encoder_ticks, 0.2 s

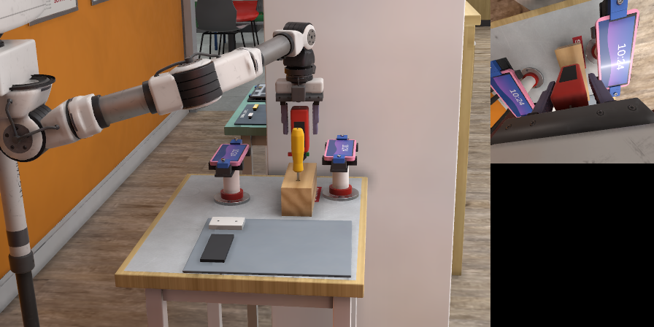R joints 1 104 -90 63 -78 96 -25, 784 334 173, 1 0 -100, 100 -4 1, 60. Torso joints 631. Base. Camera 859 -1476 665, -11 95 -30, 99 11 -3
2055,3233,1020,2763,1166,3139,1764,60,631,0,0,2048

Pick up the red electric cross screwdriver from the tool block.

2055,3233,1021,2763,1166,3139,1764,20,631,0,0,2048
